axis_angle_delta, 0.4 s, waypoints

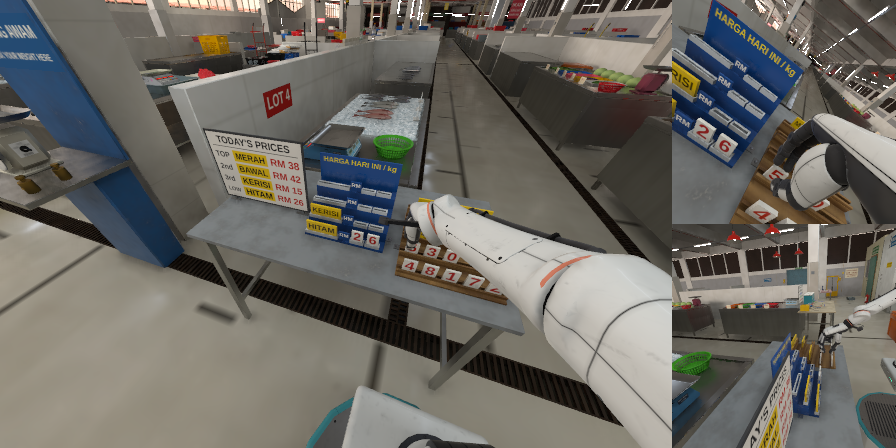R 576 132 120, 17 2 -99, 99 3 17, 20, tips 21 46 177, 34 88 179, 9 87 178, -14 57 94, -30 55 85. Base. Head 20 42. Camera 19 185 637, 70 26 -67, 34 -94 0

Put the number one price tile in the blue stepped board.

position: -3.0 -15.0 -2.6; rotation: -0.13 0.99 -0.11 4.7; gripper: 2.0; thumb: 0.0 0.0 0.0; middle: 0.0 0.0 0.0; ring: 0.0 0.1 -0.1; little: 0.0 0.0 0.0
base: 0.0 0.0 0.0
head: -0.2 0.0
